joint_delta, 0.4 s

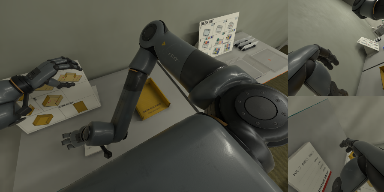R joints 90 23 -113 126 12 -58 64, 331 154 97, 46 -6 -89, 12 99 -1, 96, tips 17 -37 106, 32 130 107, 6 131 108, -20 130 105. L joints 83 90 -105 126 42 25 37, 522 87 290, 26 -61 -74, -27 69 -67, 62, tips 17 -7 124, 27 -86 125, 6 -86 125, -16 -86 121. Torso joints 729. Base. Head -28 58. Camera 111 -32 619, 47 -25 -85, -47 -88 0

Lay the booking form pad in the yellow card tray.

R461480477460460507506500t500500500i500500500m500500500r500501499 Lt500500500i500499500m500500500r500500500 B500500500
